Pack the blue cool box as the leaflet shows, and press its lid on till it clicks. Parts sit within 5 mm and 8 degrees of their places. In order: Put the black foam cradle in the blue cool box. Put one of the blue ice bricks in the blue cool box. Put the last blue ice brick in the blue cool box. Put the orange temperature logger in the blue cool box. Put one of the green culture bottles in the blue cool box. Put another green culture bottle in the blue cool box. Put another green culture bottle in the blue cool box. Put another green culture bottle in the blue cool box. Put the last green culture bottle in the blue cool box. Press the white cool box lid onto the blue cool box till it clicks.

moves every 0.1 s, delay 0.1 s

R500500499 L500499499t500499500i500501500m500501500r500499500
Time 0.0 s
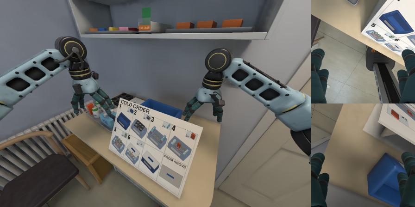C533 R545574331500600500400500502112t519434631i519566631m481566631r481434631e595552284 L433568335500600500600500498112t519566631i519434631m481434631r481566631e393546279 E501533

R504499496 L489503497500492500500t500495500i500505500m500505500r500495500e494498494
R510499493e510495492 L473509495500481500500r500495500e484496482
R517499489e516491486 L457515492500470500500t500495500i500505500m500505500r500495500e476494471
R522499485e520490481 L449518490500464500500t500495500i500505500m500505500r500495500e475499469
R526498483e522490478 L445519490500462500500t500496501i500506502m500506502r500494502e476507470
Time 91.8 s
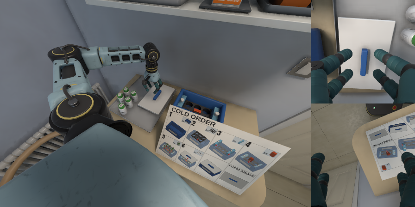C553 R596562234500600500430500572112t519434631i519566631m481566631r481434631e604539165 L489616360501600499410501544032t519524631i519476631m481475631r481524631e421555330 E546553

L439502521
L440505521501499501500
L443509520
L454516516
L467520511
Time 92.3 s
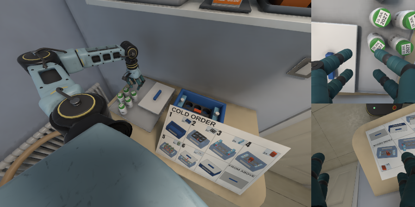C553 R596562234500600500430500572112t519434631i519566631m481566631r481434631e604539165 L463619370501600500410501544032t519524631i519476631m481475631r481524631e408553319 E546553

L481516506
hold
L497501499501500500500
hold
L500499498
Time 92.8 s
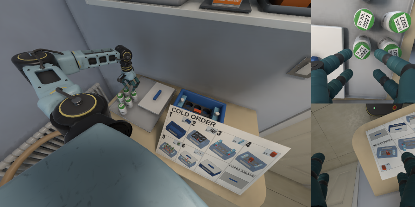C553 R596562234500600500430500572112t519434631i519566631m481566631r481434631e604539165 L456624372500600500410500544032t519524631i519476631m481475631r481524631e406553317 E546553

L501501499
L502512499
L502524499
L502530499
L501530499
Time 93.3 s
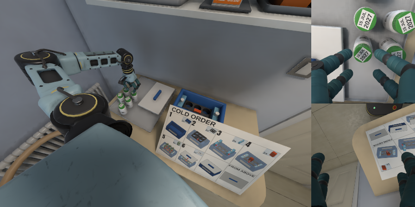C553 R596562234500600500430500572112t519434631i519566631m481566631r481434631e604539165 L457629372500600500410500544032t519524631i519476631m481475631r481524631e407553318 E546553

L500525498
L499519498
L500510498
hold
L500500499
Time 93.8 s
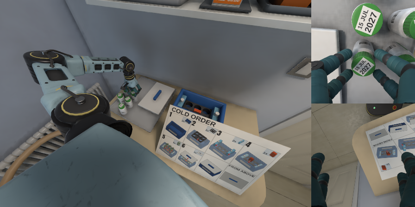C553 R596562234500600500430500572112t519434631i519566631m481566631r481434631e604539165 L457638372500600500410500544032t519524631i519476631m481475631r481524631e409554320 E546553

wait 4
L500499498
L501499498
hold
hold
hold
Lt500493500i500506500m500506500r500494500
Lt500488500i500512500m500512500r500488500
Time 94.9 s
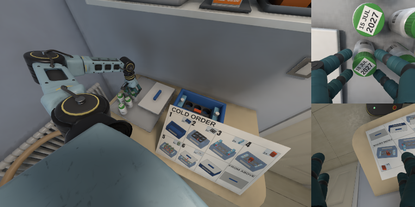C553 R596562234500600500430500572112t519434631i519566631m481566631r481434631e604539165 L458638372500600500410500544031t519524631i519476631m481476631r481524631e409554320 E546553

Lt500493500i500506500m500507500r500493500
Lt500495498i500507498m500507498r500493498
Lt500494497i500511496m500511496r500490496
Lt500492496i500513494m500513494r500488495
L500497499t500493497i500512495
